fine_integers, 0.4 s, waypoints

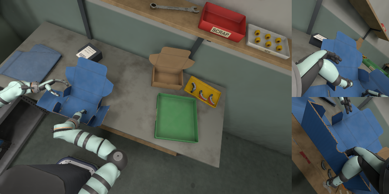R 472 -35 863, 3 -7 -100, 99 13 2, 79, tips 14 -4 104, 18 87 105, 3 89 105. L 584 113 955, -9 -97 -24, -100 8 4, 64, tips 13 -1 104, 18 -77 105, 3 -77 105. Base. Camera 336 -354 1757, 43 0 -90, 30 -94 15
47228,-3486,86271,20252,23170,-493,7926,1369,-407,10361,1783,8695,10471,312,8862,10466,58419,11267,95540,13310,-14034,10028,6371,1287,-98,10416,1808,-7713,10536,337,-7745,10478,0,0,0

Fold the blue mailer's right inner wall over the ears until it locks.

47199,-3643,85392,20402,23376,-897,7778,1344,-310,10397,1788,8681,10476,413,8849,10698,58606,11164,95249,13317,-14038,10013,6401,1294,-66,10413,1804,-7749,10459,363,-7692,10487,-18,-37,2
